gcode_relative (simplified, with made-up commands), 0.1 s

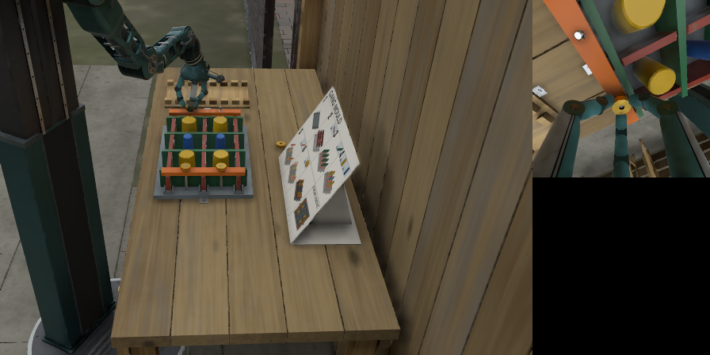R 43 488 109, -10 -18 -98, -42 -88 21, 26, tips 0 -21 153, 18 11 153, -18 11 154. Base. Camera 973 -993 1054, -32 75 -58, 90 42 5

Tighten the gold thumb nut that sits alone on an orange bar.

G91 G1 X0.0 Y0.0 Z0.0 A0.0 B-0.2 C-7.2 S10.9
M100 (thumb) 0.0 3.9 -1.5
M100 (index) -5.1 -2.9 -2.2
M100 (middle) 5.0 -2.8 -2.1
